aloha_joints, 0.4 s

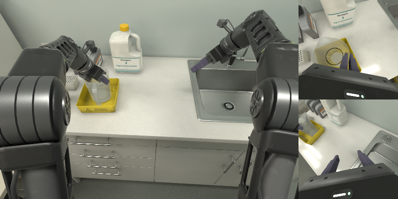R joints -27 35 -48 66 39 71 108, 669 -181 206, 36 45 -82, 78 -63 0, 70. L joints 128 -31 106 95 40 50 111, 620 237 139, 46 -21 -86, -53 -85 -8, 6. Torso joints 535. Camera 53 4 633, 68 4 -73, 5 -100 0
[2.228, -0.550, 1.845, 1.662, 0.700, 0.880, 1.934, 0.06, -0.476, 0.602, -0.831, 1.150, 0.676, 1.244, 1.878, 0.64, 0.535]

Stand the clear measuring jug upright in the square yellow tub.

[2.228, -0.556, 1.845, 1.670, 0.708, 0.867, 1.926, 0.00, -0.475, 0.603, -0.831, 1.150, 0.677, 1.244, 1.877, 0.64, 0.535]
